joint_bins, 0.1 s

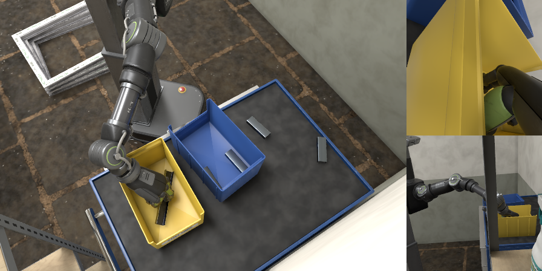R joints 128 51 -79 51 -100 73 66, 271 -686 28, -7 -24 -97, 99 9 -9, 40, tips 16 25 113, 28 80 114, 11 82 115, -11 39 66, -24 37 61. Torso joints 783. Camera 473 -899 908, -12 43 -90, 97 24 -1

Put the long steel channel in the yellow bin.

132 125 121 127 128 133 132 113 128 128 128 128 128 128 128 127 128 128 128 128 128 128 128 128
